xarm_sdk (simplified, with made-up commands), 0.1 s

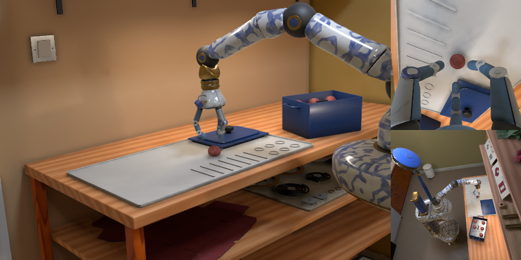R 617 171 81, -6 0 -100, 98 -16 -6, 52, tips 0 -34 147, 30 17 147, -30 17 146. Base. Camera -547 1294 505, 72 -65 -25, -67 -74 -4
arm.set_servo_cartesian([616.8, 171.1, 80.9, -176.4, 0.8, 80.6])
arm.set_gripper_position(313)
arm.move_thumb(0.0, -33.9, 146.7)
arm.move_index(29.7, 17.0, 146.6)
arm.move_middle(-29.6, 17.3, 146.3)
base.move(0.0, 0.0, 0.0)

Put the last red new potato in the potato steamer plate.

arm.set_servo_cartesian([617.7, 170.5, 60.3, -176.4, 0.8, 80.6])
arm.set_gripper_position(314)
arm.move_thumb(0.0, -33.8, 146.6)
arm.move_index(29.8, 17.0, 146.6)
arm.move_middle(-29.7, 17.4, 146.3)
base.move(0.0, 0.2, 0.0)
